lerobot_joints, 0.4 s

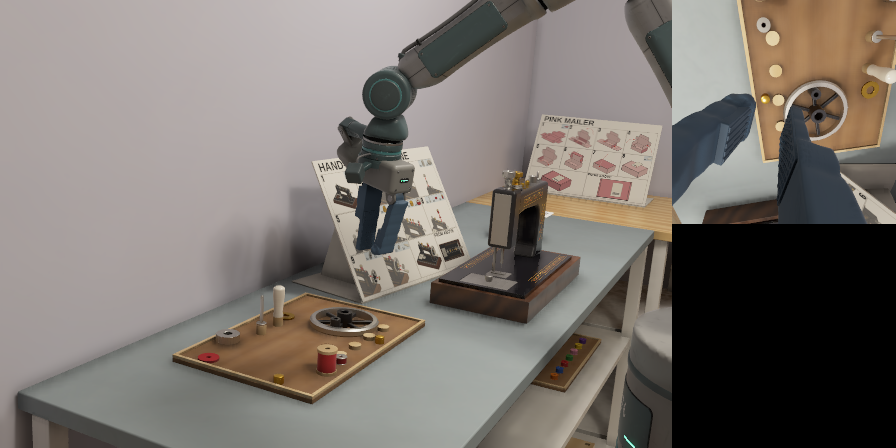R joints 11 26 102 -6 46 127, 577 -130 190, 9 -9 -99, 71 -69 13, 25. Torso joints 167. Base. Camera 498 1157 521, 10 -97 -23, -99 -11 5
{"j1.pos": 11.5, "j2.pos": 26.3, "j3.pos": 102.2, "j4.pos": -6.0, "j5.pos": 45.7, "j6.pos": 127.0, "grip.pos": 27, "t1.pos": 167.1, "forward.pos": 0.0, "left.pos": 0.0, "turn_left.pos": 0.0}

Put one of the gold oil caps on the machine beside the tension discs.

{"j1.pos": 2.3, "j2.pos": 35.0, "j3.pos": 96.7, "j4.pos": -6.3, "j5.pos": 40.4, "j6.pos": 122.1, "grip.pos": 27, "t1.pos": 167.1, "forward.pos": 0.0, "left.pos": 0.0, "turn_left.pos": 0.0}
